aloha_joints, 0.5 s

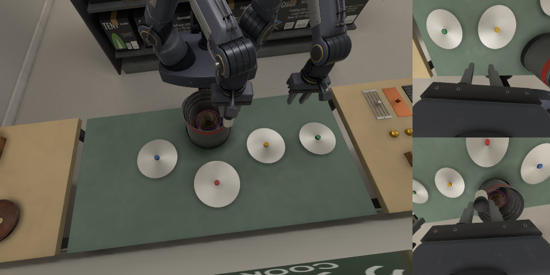R joints -64 51 -44 75 16 75 24, 453 71 295, 0 0 -100, 0 -100 0, 35. L joints -43 17 -64 112 -5 54 -16, 376 321 237, 0 0 -100, 0 -100 0, 33. Torso joints 545. Base. Camera 773 17 831, -40 -3 -92, 1 100 -4
[-0.758, 0.294, -1.117, 1.948, -0.082, 0.946, -0.278, 0.30, -1.120, 0.889, -0.776, 1.304, 0.282, 1.313, 0.410, 0.32, 0.545, 0.000, 0.000, 0.000]

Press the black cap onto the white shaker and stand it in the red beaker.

[-0.755, 0.296, -1.116, 1.947, -0.081, 0.945, -0.280, 0.30, -1.224, 0.721, -0.821, 1.653, 0.218, 1.144, 0.386, 0.23, 0.545, 0.000, 0.000, 0.000]
